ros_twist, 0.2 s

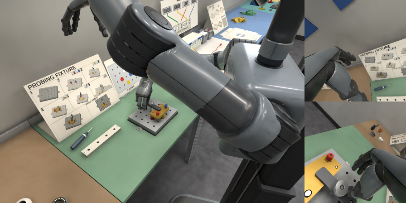R 442 -272 97, 1 0 -100, 20 98 0, 41, tips 15 20 123, 26 77 125, 6 77 124, -13 40 67. L 602 -81 532, 0 0 -100, -100 0 0, 96, tips 17 13 122, 29 -106 123, 6 -107 125, -18 -107 121. Base. Camera 254 535 783, 14 -77 -63, -97 -22 4

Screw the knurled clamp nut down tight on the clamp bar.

right_twist: {linear: {x: -0.058, y: -0.041, z: -0.003}, angular: {x: 0.00, y: 0.00, z: 0.00}}
right_gripper: {position: 0.046}
right_thumb: {thumb_x: 0.001, thumb_y: -0.007, thumb_z: -0.001}
right_index: {index_x: 0.000, index_y: 0.000, index_z: 0.000}
right_middle: {middle_x: 0.000, middle_y: 0.000, middle_z: 0.000}
right_ring: {ring_x: 0.000, ring_y: 0.000, ring_z: 0.000}
left_twist: {linear: {x: 0.000, y: -0.002, z: 0.001}, angular: {x: 0.00, y: 0.00, z: 0.00}}
left_gripper: {position: 0.096}
left_thumb: {thumb_x: 0.000, thumb_y: 0.000, thumb_z: 0.000}
left_index: {index_x: 0.000, index_y: 0.000, index_z: 0.000}
left_middle: {middle_x: 0.000, middle_y: 0.000, middle_z: 0.000}
left_ring: {ring_x: 0.000, ring_y: 0.000, ring_z: 0.000}
cmd_vel: {linear: {x: 0.000, y: 0.000}, angular: {z: 0.00}}
